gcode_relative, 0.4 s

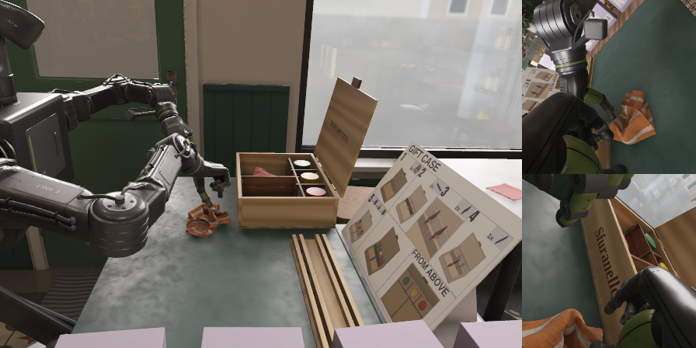R 486 80 866, 23 4 -97, 57 81 17, 20, tips 15 22 124, 15 71 125, 6 44 75, -10 40 66, -21 39 60. L 389 174 929, 30 -9 -95, -27 95 -18, 18, tips 15 -24 124, 15 -70 125, 7 -43 74, -10 -41 66, -22 -39 59. Base. Camera 523 -899 1347, 8 92 -38, 100 -7 4

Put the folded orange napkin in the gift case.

T1 G91 G1 X-0.3 Y0.0 Z-2.0 A-1.3 B1.0 C-0.1 S20.4
T2 G91 G1 X0.0 Y0.0 Z0.0 A0.0 B0.0 C0.0 S17.7
